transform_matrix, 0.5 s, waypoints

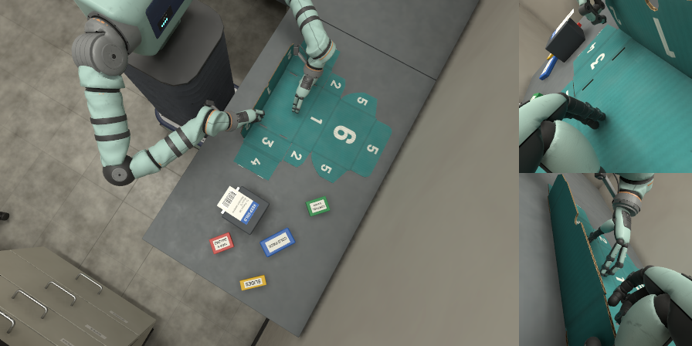R 412 -111 849, 15 15 -98, 66 72 21, 25, tips 14 13 91, 14 65 91, 5 37 62. L 510 59 813, 2 -3 -100, -15 99 -3, 81, tips 10 8 103, 18 -89 104, 3 -89 105. Base. Camera 612 -402 1888, -8 14 -99, 87 50 0
right matrix: -0.738 0.658 0.149 0.412 0.674 0.723 0.151 -0.111 -0.008 0.212 -0.977 0.849; gripper: 0.025; thumb: 0.014 0.013 0.091; index: 0.014 0.065 0.091; middle: 0.005 0.037 0.062
left matrix: -0.989 -0.150 0.015 0.510 -0.150 0.988 -0.026 0.059 -0.011 -0.028 -1.000 0.813; gripper: 0.081; thumb: 0.010 0.008 0.103; index: 0.018 -0.089 0.104; middle: 0.003 -0.089 0.105
base: 0.000 0.000 0.000

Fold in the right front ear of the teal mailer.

right matrix: -0.925 0.371 0.079 0.451 0.379 0.906 0.190 -0.100 -0.001 0.206 -0.979 0.849; thumb: 0.013 0.013 0.090; middle: 0.005 0.037 0.063
left matrix: -0.987 -0.161 -0.003 0.509 -0.161 0.987 -0.007 0.060 0.004 -0.006 -1.000 0.797; thumb: 0.018 0.006 0.103; middle: 0.001 -0.096 0.105
